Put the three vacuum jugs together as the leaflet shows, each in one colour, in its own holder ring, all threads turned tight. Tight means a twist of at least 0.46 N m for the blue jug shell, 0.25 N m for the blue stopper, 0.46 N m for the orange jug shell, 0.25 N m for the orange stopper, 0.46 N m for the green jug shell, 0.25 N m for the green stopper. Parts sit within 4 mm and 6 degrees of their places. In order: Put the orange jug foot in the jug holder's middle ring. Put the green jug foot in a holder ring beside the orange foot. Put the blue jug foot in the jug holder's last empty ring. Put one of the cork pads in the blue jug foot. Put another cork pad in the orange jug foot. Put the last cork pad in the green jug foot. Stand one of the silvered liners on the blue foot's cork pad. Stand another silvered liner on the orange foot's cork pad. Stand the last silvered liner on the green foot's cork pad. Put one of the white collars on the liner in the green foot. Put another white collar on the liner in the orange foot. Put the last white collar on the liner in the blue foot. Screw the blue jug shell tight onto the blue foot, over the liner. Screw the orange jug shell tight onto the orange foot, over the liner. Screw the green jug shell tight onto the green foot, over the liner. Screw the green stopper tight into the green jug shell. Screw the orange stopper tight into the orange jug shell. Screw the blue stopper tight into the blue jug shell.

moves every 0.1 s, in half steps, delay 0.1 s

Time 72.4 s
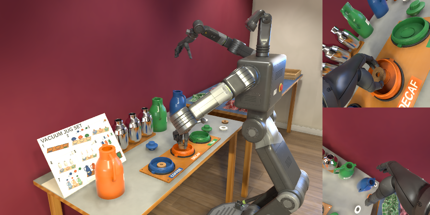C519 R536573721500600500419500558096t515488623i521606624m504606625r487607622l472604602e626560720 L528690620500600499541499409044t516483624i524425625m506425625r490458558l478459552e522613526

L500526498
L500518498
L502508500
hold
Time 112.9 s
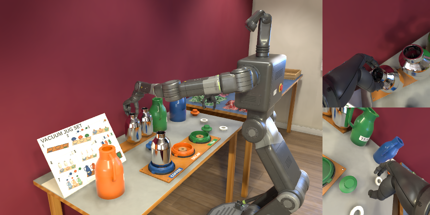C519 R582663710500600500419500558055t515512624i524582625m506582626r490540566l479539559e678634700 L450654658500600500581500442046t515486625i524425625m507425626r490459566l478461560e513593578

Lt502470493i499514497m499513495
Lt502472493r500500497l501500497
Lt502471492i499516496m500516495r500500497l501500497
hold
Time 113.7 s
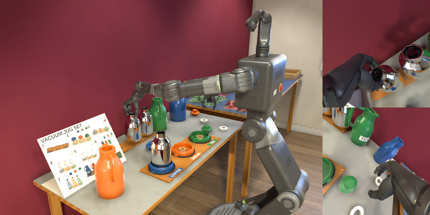C519 R582663710500600500419500558055t515512624i524582625m506582626r490540566l479539559e678634700 L451654658500600500581500442042t515482624i524426625m506425625r491460559l479461553e513593578

L500496496
Lr499499498l500499499
hold
hold
L502484498e498488498
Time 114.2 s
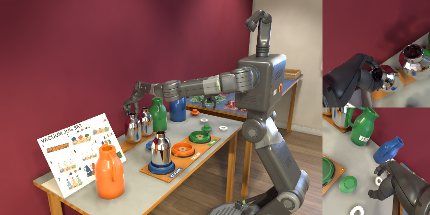C519 R581663710500600500419500558055t515512624i524582625m506582626r490540566l479539559e678634700 L450654658500600500581500442042t515482624i524426625m506425625r490459557l479460552e513593578

L502470498r500498499l500499499e494480500
L500450498
L502436492
L508434464500504500500
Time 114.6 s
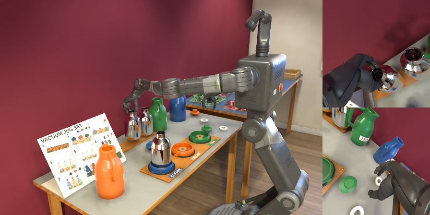C519 R581663710500600500419500558055t515512624i524582625m506582626r490540566l479539559e678634700 L450648657500600500581500442042t515482624i524426625m506425625r490457556l478459551e512590577

L516444435500508500500
L525462413500510500500
L538474408500512500500e491486387
L557480417500514498500e499486392
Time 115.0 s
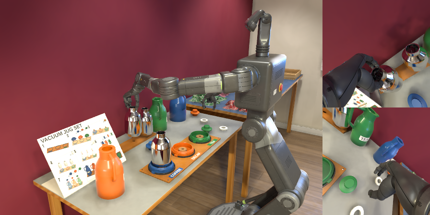C519 R581663710500600500419500558055t515512624i524582625m506582626r490540566l479539559e678634700 L454638645499600500578501437042t515482624i524426625m506425625r490457556l478459551e509586561

L574478433500516498500e506488400
L587476447500518498500e509488416
L593476456498518498500
L598478464498518498500
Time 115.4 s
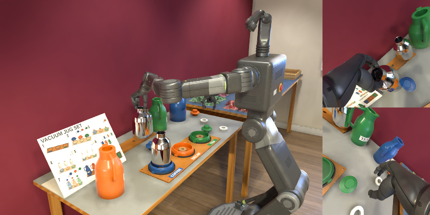C519 R581663710500600500419500558055t515512624i524582625m506582626r490540566l479539559e678634700 L469634631499600501570501429042t515482624i524426625m506425625r490457556l478459551e510583540

L600478470500518498500
L602478476500518500500
L601478480500520500500
L603478482500520498500
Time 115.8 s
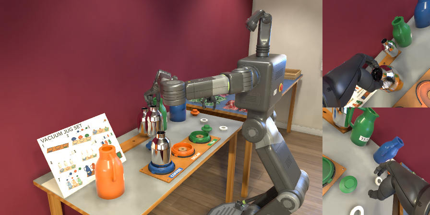C519 R581663710500600500419500558055t515512624i524582625m506582626r490540566l479539559e678634700 L489630626499600500561501421042t515482624i524426625m506425625r490457556l478459551e512582528

L601482482498518498500e509490477
L605486485498516498500e507492484
L603494486500516498500e505494486
L597512488500514498500e502504492
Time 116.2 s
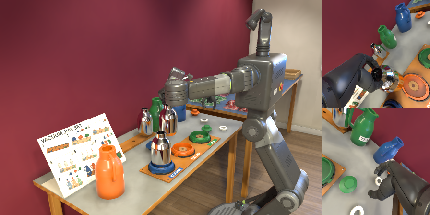C519 R582663710500600500419500558055t515512624i524582625m506582626r490540566l479539559e678633699 L511627622500600500551500414042t515482624i524426625m506425625r490457556l478459551e515580523

L589528488500512500500e502512500
L567540492500510500500
L542548495500508498500
L520544497498506498500
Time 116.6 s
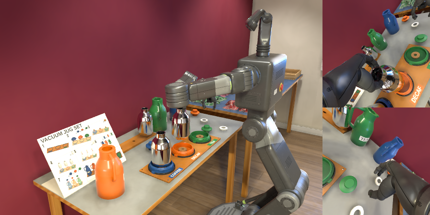C519 R582663710500600500419500558055t515512624i524582625m506582626r490540566l479539559e678633700 L527634620499600500543501410042t515482624i524426625m506425625r490457556l478459551e515583522

L508530499
L502516498
hold
hold
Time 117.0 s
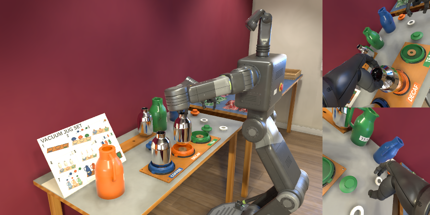C519 R582663710500600500419500558055t515512624i524582625m506582626r490540566l479539559e678633700 L528640620500600500542500409042t515482624i524426625m506425625r490457556l478459551e515586522

hold
hold
hold
hold
